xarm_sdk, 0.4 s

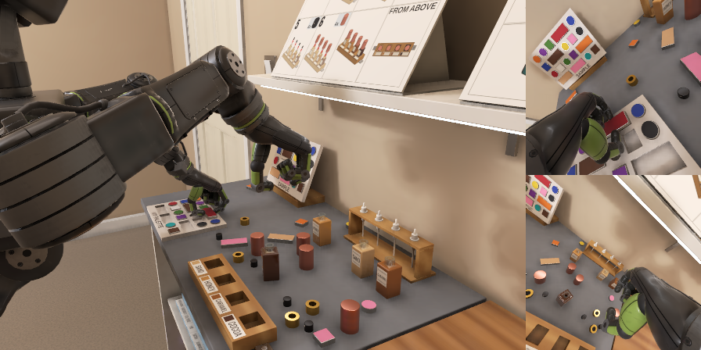R 411 -310 212, 0 1 -100, 100 2 0, 18, tips 17 24 106, 17 70 108, 6 43 74, -10 40 66, -21 39 60. L 399 112 8, -2 1 -100, -100 1 2, 12, tips 17 -28 107, 18 -65 108, 6 -45 63, -10 -43 55, -22 -42 51. Base. Camera 126 -876 448, 38 87 -31, 91 -42 -4
right.set_servo_cartesian([410.7, -309.7, 212.1, 179.8, -0.4, 90.9])
right.set_gripper_position(156)
right.move_thumb(16.7, 24.2, 106.0)
right.move_index(16.8, 70.4, 107.6)
right.move_middle(6.1, 43.2, 74.0)
right.move_ring(-10.0, 40.0, 65.8)
right.move_little(-21.2, 39.4, 59.5)
left.set_servo_cartesian([399.3, 112.4, 8.0, 178.8, 0.8, -90.4])
left.set_gripper_position(102)
left.move_thumb(17.4, -28.1, 106.5)
left.move_index(17.7, -64.8, 108.2)
left.move_middle(6.2, -44.6, 62.8)
left.move_ring(-10.3, -43.1, 55.5)
left.move_little(-21.9, -41.7, 50.8)
base.move(0.0, 0.0, 0.0)

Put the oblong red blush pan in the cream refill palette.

right.set_servo_cartesian([410.8, -309.6, 212.1, 179.8, -0.4, 90.9])
right.move_index(16.6, 70.4, 107.5)
right.move_middle(6.2, 43.1, 74.1)
right.move_ring(-10.1, 39.9, 65.8)
right.move_little(-21.6, 39.7, 59.4)
left.set_servo_cartesian([399.3, 112.5, 7.7, 178.7, 0.8, -90.4])
left.set_gripper_position(97)
left.move_thumb(17.4, -27.6, 106.5)
left.move_index(17.7, -65.3, 108.2)
left.move_ring(-10.6, -43.5, 55.3)
left.move_little(-21.5, -41.7, 50.8)
base.move(-0.1, 0.0, 0.0)
